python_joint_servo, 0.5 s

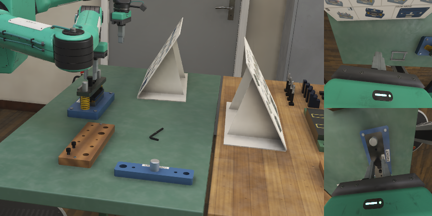R joints 86 39 -83 132 -89 95 13, 397 -113 126, 0 1 -100, -98 18 0, 21. L joints 99 59 -89 121 99 -95 46, 481 264 182, 0 0 -100, -30 -96 0, 0. Torso joints 620. Base. Camera 589 -1694 582, 4 94 -34, 100 -2 5
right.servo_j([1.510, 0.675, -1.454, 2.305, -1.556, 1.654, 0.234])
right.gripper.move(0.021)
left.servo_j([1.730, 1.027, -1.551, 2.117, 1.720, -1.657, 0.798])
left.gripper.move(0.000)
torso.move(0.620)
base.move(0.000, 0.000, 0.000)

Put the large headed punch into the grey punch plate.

right.servo_j([1.467, 0.680, -1.489, 2.307, -1.622, 1.633, 0.228])
right.gripper.move(0.000)
